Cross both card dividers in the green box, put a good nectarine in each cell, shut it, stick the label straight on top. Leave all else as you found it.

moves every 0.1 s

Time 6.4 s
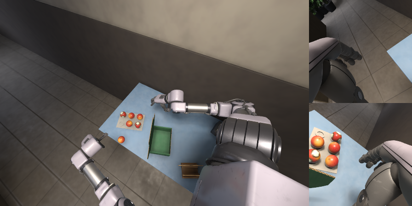C558 R509684353500600500414500551096t515488623i526605624m505606625r484606622l460602603e606622313 L402699294500600500586500449096t515512623i526395624m505394625r484394622l460398603e471640215 E440558

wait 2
Rr501490501l500498501
Rr504458494l505476507
Rr505437467l511447495
Rr503450447l512440467
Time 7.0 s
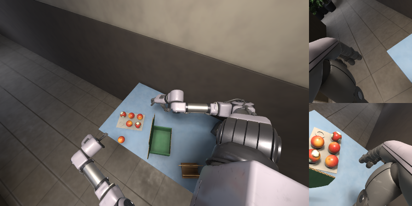C558 R509684353500600500414500551096t515488623i526605624m505606625r488562613l466574609e606622313 L402699294500600500586500449096t515512623i526395624m505394625r484394622l460398603e471640215 E440558

Rr501479458l507463454
Rr500496480l501490466
Rr500499493l499502485
Rr500500495l500501494
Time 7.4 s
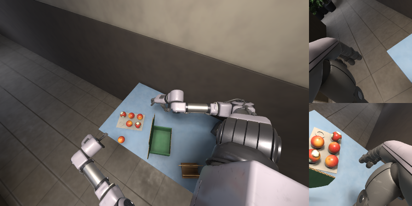C558 R509684353500600500414500551096t515488623i526605624m505606625r489539570l473538563e606622313 L402699294500600500586500449096t515512623i526395624m505394625r484394622l460398603e471640215 E440558

B497502500
B490506500
B479512500
B468519500
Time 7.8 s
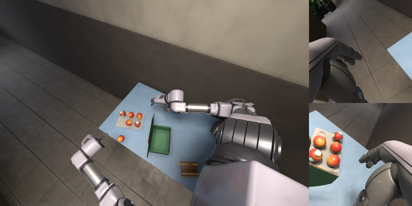C559 R508679351500600500413500550096t515488623i526605624m505606625r489540567l473538560e606618312 L402694291500600500587500450096t515512623i526395624m505394625r484394622l460398603e472635212 E441558

B458525500
B451529500
B445532500
B442534500
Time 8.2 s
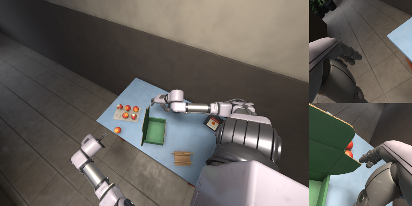C558 R510680350500600500414500551096t515488623i526605624m505606625r489540567l473538560e608619310 L404696290500600500586500449096t515512623i526395624m505394625r484394622l460398603e473636211 E441558

B441535500
B442535500
B446532500
B452529500
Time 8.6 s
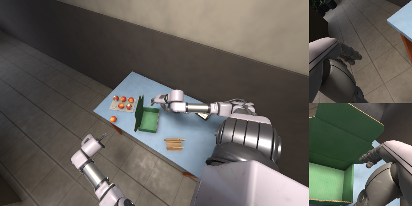C559 R512683352500600500415500552096t515488623i526605624m505606625r489540567l473538560e609622311 L404699294500600500585500448096t515512623i526395624m505394625r484394622l460398603e472639215 E440558

B458525500
B467520500
B477513500
B488507500
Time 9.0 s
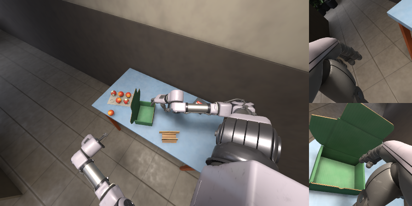C559 R509687350500600500414500551096t515488623i526605624m505606625r489540567l473538560e607625311 L403702290500600500586500450096t515512623i526395624m505394625r484394622l460398603e472643212 E440558

hold
hold
hold
hold
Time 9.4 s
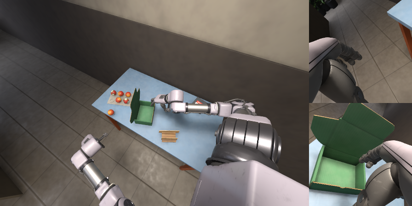C558 R509686351500600500414500551096t515488623i526605624m505606625r489540567l473538560e606625311 L402702291500600500586500450096t515512623i526395624m505394625r484394622l460398603e472643213 E440558

hold
hold
R496505499500506500500t500502501i500498501m500498500
R491511497500512500500t500505501i499495501m500494500
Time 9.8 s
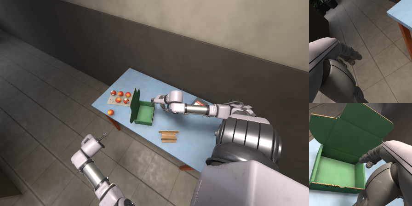C558 R508688351500600500417500555096t515489623i526604625m505605625r489540567l473538560e605628309 L402702291500600500586500450096t515512623i526395624m505394625r484394622l460398603e471643213 E440558

R486517493500516500500t500508501i499492501m500491500
R485518493500518500500t500510501i499491500m500490500
R484519493500519500500t500510500i499490500m500490500
R484519493500520500500t500511500i499490500m500490500
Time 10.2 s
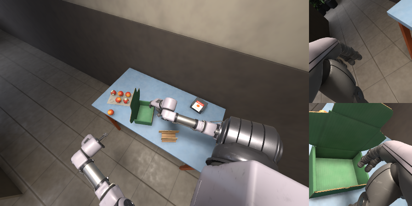C558 R501695348499600499434500575076t515501624i525592626m505592625r489540567l473538560e590648291 L402702291500600500586500450096t515512623i526395624m505394625r484394622l460398603e472643213 E440558

R484519493500520499500t500511500i499490500m500489500
R485519494501520499500t500511500i499490500m500489500
R484520494501520500500t500511500i499489500m500489500
R484519493501520500500t500510500i499489500m500489500
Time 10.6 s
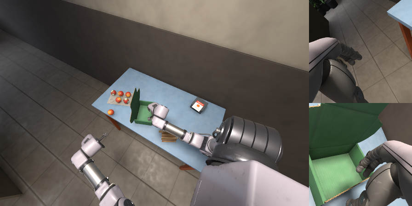C558 R495703346499600500457500590049t515515624i523578626m505579625r489540567l473538560e573658276 L402702291500600500586500450096t515512623i526395624m505394625r484394622l460398603e472643213 E440558

R484519493500520500500t500510500i499489500m500489500
R483519493500520500500t500508500i500495500m500495500
R484519494500519499500t500503500i500497500m500496500
R484519494500520499500t500499500i500498500m500499500
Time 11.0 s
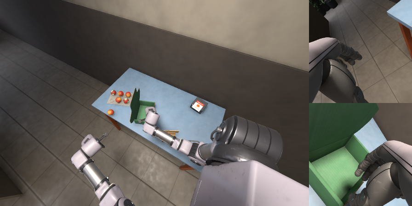C558 R488711343500600499485501599033t515523625i523570626m505570625r489540567l473538560e558660268 L402702291500600500586500450096t515512623i526395624m505394625r484394622l460398603e472643213 E440558

R485518494501520500500t500504499i500496499m500496499r500500499l500500499
R485518494501519500500t500501500i500499500m500499500
R487516494500517500500t500502500i500501500
R489512496500513500500
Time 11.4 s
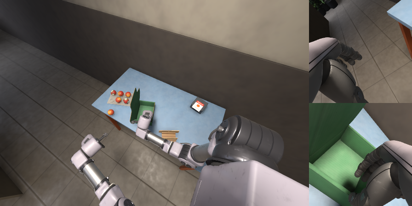C558 R482718340500600500511500599030t515524624i522569625m505569625r489540566l473538559e545660266 L402702291500600500586500450096t515512623i526395624m505394625r484394622l460398603e472643213 E440558

R494507498500507500500
hold
hold
hold
R501510501t500501500i500498500m500498500
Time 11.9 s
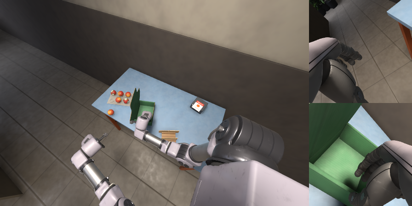C558 R481719340500600500514500599030t515525624i522570625m505569625r489540566l473538559e542659266 L402702291500600500586500450096t515512623i526395624m505394625r484394622l460398603e472643213 E440558

R502520501i500499500m500499500
R502525501t500508498i500496499m500496499r500500499
R501523501t500501500i500498500m500499500r500500501
R500520501t500501500m500499500r500500501
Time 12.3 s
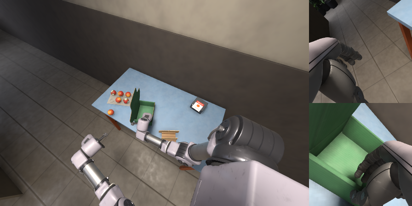C558 R482728341500600500514500599022t515529623i522566625m505566625r489540565l473538559e541659268 L402702291500600500586500450096t515512623i526395624m505394625r484394622l460398603e472643213 E440558

R500516500t501509498i500495499m500495499r500500499l500500499
R500510500t500499500i500499500m500499500r500501500l500500501
Rt500502500i500498500m500498500r500500499l500500501
Rt499495502i500502501m500502501r500500501
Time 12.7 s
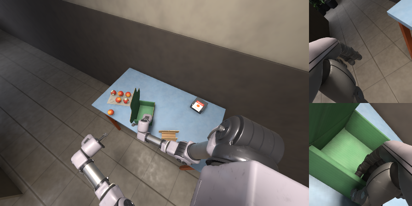C558 R482733341500600500514500599019t515530624i522564625m505564625r489540565l473538560e540659269 L402702291500600500586500450096t515512623i526395624m505394625r484394622l460398603e472643213 E440558

Rt499498501i500499500m500499500
Rt500502500i500496500m500496500
Rt500506500i500495500m500495500
Ri500495500m500496500
Rt500504500i500495500m500495500
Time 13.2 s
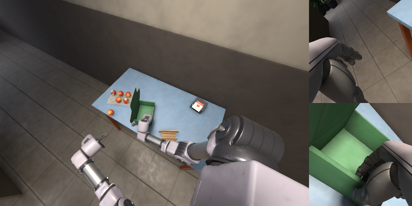C558 R482733341500600500514500599013t515533624i522561625m505560625r489540566l473538560e540659269 L402702291500600500586500450096t515512623i526395624m505394625r484394622l460398603e472643213 E440558

Rt500504500i500495500m500495500
Rt500505500i499495500m500495500
Rt500502499i500499499m500499499
Rt501512496i500495498m500495497r500500498l500500499
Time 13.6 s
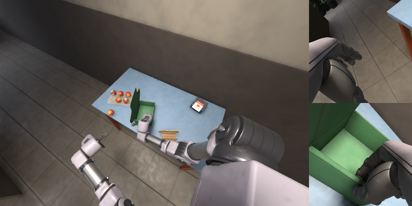C558 R482733341500600500514500599007t515534625i521557626m505557625r489540566l473538560e540659269 L402702291500600500586500450096t515512623i526395624m505394625r484394622l460398603e472643213 E440558

Rt503522491i499490496m500491495r500500497l500500497
Rt503528487i499486494m500487493r500500497
R503500499500495500500t503526488r500500497l500500497
R506500498500489500500t504526488i499485494m500487493r500500497l500500498
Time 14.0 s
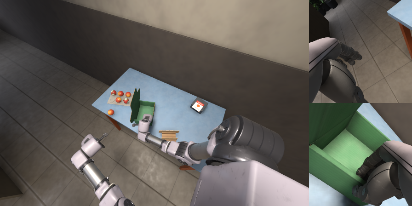C558 R483733340500600500510500600004t515537624i521556625m505556625r489540562l473538556e541659268 L402702291500600500586500450096t515512623i526395624m505394625r484394622l460398603e472643213 E440558

R509500498500485500500r500500497l500500498
R508500498500483500500r500500497l500500498
R508499499500483500500
R509500500500482500500t502526489m500488494r500501497l500501498
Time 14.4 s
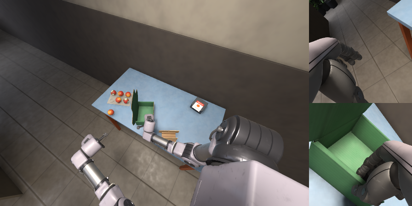C558 R486732340500600500486500599004t516537624i521557626m505555624r489540559l473538554e549660267 L402702291500600500586500450096t515512623i526395624m505394625r484394622l460398603e472643213 E440558

R509500501500482500500
R509500501500482500500
R508499501500483500500r500501499l500501498
R509500502500482500500
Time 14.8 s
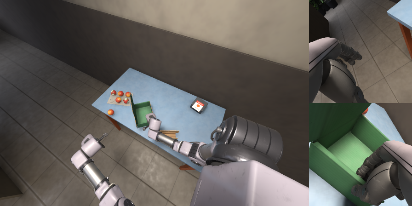C558 R490732340500600500461500592004t516537624i521557626m505555625r488542557l472539552e558660267 L402702291500600500586500450096t515512623i526395624m505394625r484394622l460398603e472643213 E440558

R509500503500482500500
R508500504500482500500
R508500505499482500500
R508500506499482500500
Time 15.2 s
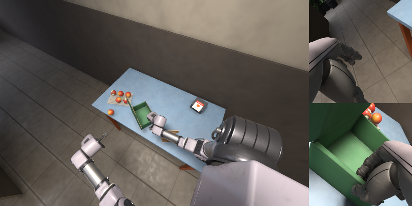C558 R493733342500600500439500579004t516537624i521557626m505555625r488542556l472539551e565659271 L402702291500600500586500450096t515512623i526395624m505394625r484394622l460398603e472643213 E440558

R508500508500482500500
R509500509500482500500
R508500510500482500500
R507499511500482500500
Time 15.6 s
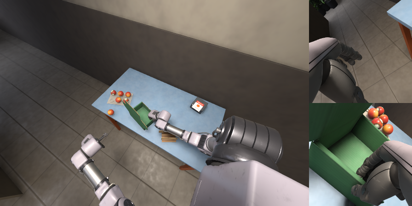C558 R496733346500600501421500561004t516537624i521557626m505555625r488542556l472539551e571658278 L402702291500600500586500450096t515512623i526395624m505394625r484394622l460398603e472643213 E440558

R506500511499482500500
R505500512499482500500
R505500513500482500500
R504499513500482500500
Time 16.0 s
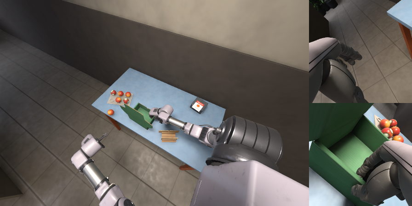C558 R498733350500600500409500542004t516537624i521557626m505555625r488542556l472539551e574655288 L402702291500600500586500450096t515512623i526395624m505394625r484394622l460398603e472643213 E440558

R504500514500482500500
R502500514500482500500
R501500514500482500500
R501499515499482500500t501526488i499484493m500490495r500501499l500501500
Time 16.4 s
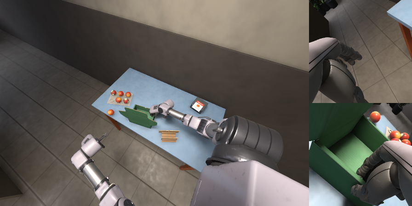C558 R499733357500600500401500514004t516537624i521556626m505555625r488542556l472539551e573651298 L402702291500600500586500450096t515512623i526395624m505394625r484394622l460398603e472643213 E440558

R500499514499484500500
R499499511500487500500t500520492i499488495m500492496
R500500506500492500500t500507498i500496499m500497499r500500501
Rt501500500i500501500m500500499r500499501l500499500
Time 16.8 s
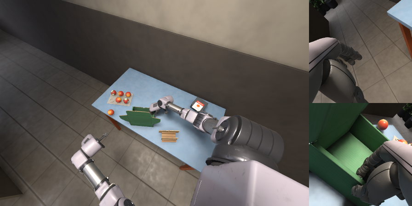C558 R499732360499600500400499499005t515536624i521557626m505556625r488543556l472540551e568649306 L402702291500600500586500450096t515512623i526395624m505394625r484394622l460398603e472643213 E440558

Rt501500500m500500499
Rt500500499i500501500m500501500
Rt500499500i500501500m500501500
Rt500498500i500503500m500503500
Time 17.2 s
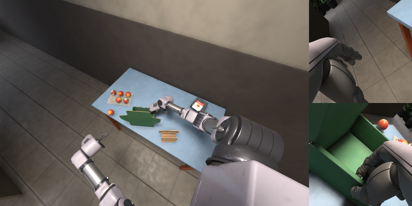C558 R499733360500600500400500499009t516534624i521559626m505557625r488542556l472539551e568649306 L402702291500600500586500450096t515512623i526395624m505394625r484394622l460398603e472643213 E440558

Rt500494500i501507500m500507500r500499503l500499502
Rt499491500i501509500m500509500r500499505l500499504
Rt499494500i501506500m500507500r500498506l500499506
Rr500499506l500499505
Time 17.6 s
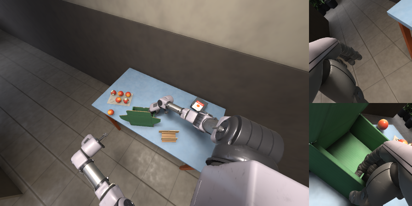C558 R499733360500600500400500499025t515526624i522567626m505566625r489540562l473538556e568649306 L402702291500600500586500450096t515512623i526395624m505394625r484394622l460398603e472643213 E440558

Rl500499504
R500498500r500500503
R500487500500502500500
R500476500500505499500l500500501
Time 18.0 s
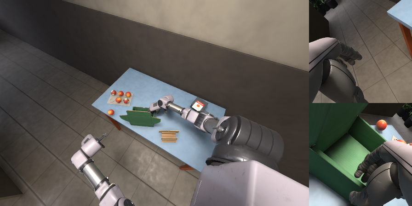C558 R499729360500600500400500501026t515526624i522567626m505567625r489540566l473537559e569648306 L402702291500600500586500450096t515512623i526395624m505394625r484394622l460398603e472643213 E440558

R500471500500506499500
R500473500500506500500
R500483500
hold
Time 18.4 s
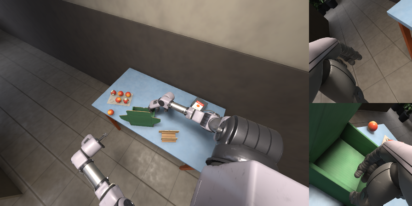C558 R499720360500600500400500508026t515526624i522567626m505567625r489540566l473537560e577646306 L402702291500600500586500450096t515512623i526395624m505394625r484394622l460398603e471643213 E440558

hold
hold
R510499494500506500500i500499499
R519498487501512501500t500501500
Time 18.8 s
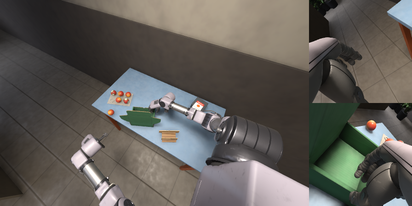C558 R501720359500600500401500513026t515526624i522567625m505567625r489540566l473537560e579646305 L402702291500600500586500450096t515512623i526395624m505394625r484394622l460398603e472643213 E441558

R529499480501517501500i500499500
R531498477501519501500
R531497476500520501500
R530498476500520501500
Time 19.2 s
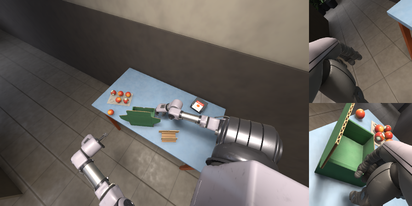C558 R514719350499600501408499539025t515527624i522566625m505567625r489540566l473537560e595643296 L402702291500600500586500450096t515512623i526395624m505394625r484394622l460398603e471643213 E440558

R529499475501520501500
R525499475501520501500
R523500474500521501500
R522501474500521501500
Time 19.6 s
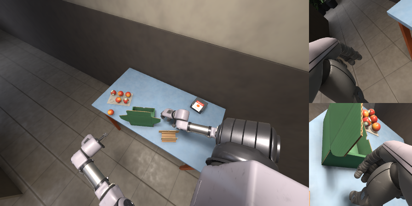C558 R524718340498600502423497564024t515527624i522566625m505567625r489540566l473537560e606641282 L402702291500600500586500450096t515512623i526395624m505394625r484394622l460398603e471643213 E440558

R520502474500520500500
R517502474500520500500
R515503474500520500500
R513503474499520500500
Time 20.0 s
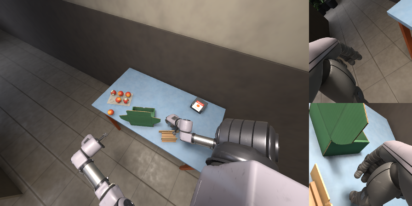C558 R532719329498600503444497583024t515527624i522566625m505567625r489540566l473537560e609641267 L402702291500600500586500450096t515512623i526395624m505394625r484394622l460398603e472643213 E440558

R511504474499520500500
R510505474499520500500
R508506474499520500500
R507506473499520499500
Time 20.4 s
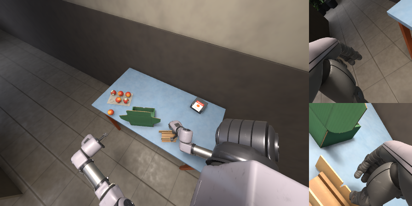C558 R535721318499600501471498596024t515527624i522566625m505567625r489540566l473537560e605643251 L402702291500600500586500450096t515512623i526395624m505394625r484394622l460398603e472643213 E440558

R505506473499520499500
R504506474499519500500
R504506478499517500500
R504505483499513500500
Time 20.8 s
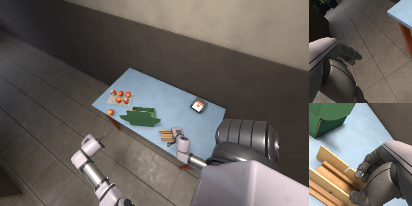C558 R537723308499600500496500600024t515527624i522566625m505567625r489540566l473537560e598644237 L402702291500600500586500450096t515512623i526395624m505394625r484394622l460398603e472643213 E440558

R502503490500508500500
hold
hold
hold
hold
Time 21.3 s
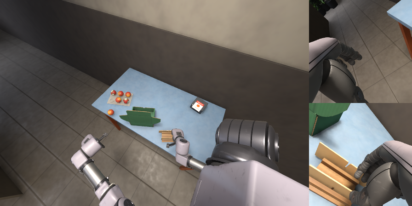C558 R538724306500600501501499600024t515527624i522566625m505567625r489540566l473537560e596644234 L402702291500600500586500450096t515512623i526395624m505394625r484394622l460398603e472643213 E440558

R500509501499500499500t500501500i500498500m500499500
R500519501t500504500i500496500m500496500
R500523501t501508498i500496499m500497499r500500499l500500499
R501521500t500501500i500499500m500500501r500500501l500501500
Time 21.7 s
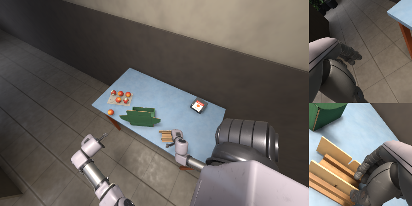C558 R538730306500600500501500600018t515531624i522563625m505564625r489540566l473537559e594645236 L402702291500600500586500450096t515512623i526395624m505394625r484394622l460398603e472643213 E440558

R501518500t500499500i500499500m500501500r500500501
R500513500t500508498i500495499m500496499r500500499l500500499
R500508500t500499500i500499500m500499500r500500499l500499500
Rt500501501i500497501m500496501
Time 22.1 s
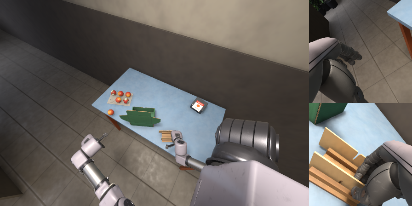C558 R538736306500600500501500600011t515535623i522559625m505562624r489540565l473538559e593647238 L402702291500600500586500450096t515512623i526395624m505394625r484394622l460398603e472643213 E440558

Rt500499502i500497501m500497501r500500501l500500501
R500500500t500502501i500495500m500495500
Rt500505500i499493500m500494500
Rt500506500i499494500m500495500
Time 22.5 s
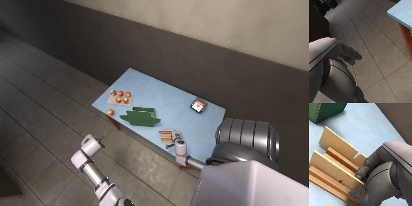C558 R538736306500600500501500600007t515535625i521556626m505558625r489540566l473538560e593647238 L402702291500600500586500450096t515512623i526395624m505394625r484394622l460398603e472643213 E440558

Rt500505500m500495500
Rm500495500
Rt501514495i499490496m500494497r500500498l500500499
R500498500t503527487i499483493m500489493r500500497l500500497
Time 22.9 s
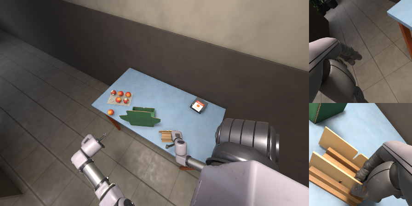C558 R538736306500600500501500600000t515538625i521552626m505553626r489540566l473538560e593647238 L402702291500600500586500450096t515512623i526395624m505394625r484394622l460398603e472643213 E440558

R500488500t505535480i498479490m500485490r500500497
R500477501500498500500t505534481m500486491r500500497l500500497
R499475503500492500500i498478490m500485491r500500497l500500498
R497479507500486501500t505533482r500500497l500500498
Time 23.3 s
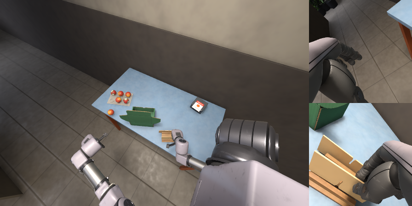C558 R538728307500600500496500600000t515541624i521552626m505552624r489540562l473538556e596645236 L402702291500600500586500450096t515512623i526395624m505394625r484394622l460398603e472643213 E440558

R497483509500483501500i498477489r500500497l500500498
R497485510500481501500
R498487509500481500500r500501497l500501498
R497488510500481501500
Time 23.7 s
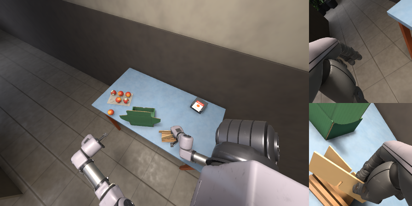C558 R537722311500600500471500596000t515540624i521552626m505552624r489540558l473538554e603642242 L402702291500600500586500450096t515512623i526395624m505394625r484394622l460398603e472643213 E440558

R497492509500482501500
R497495510501481501500r500501499l500501498
R498499509501481501500
R498500509500481501500
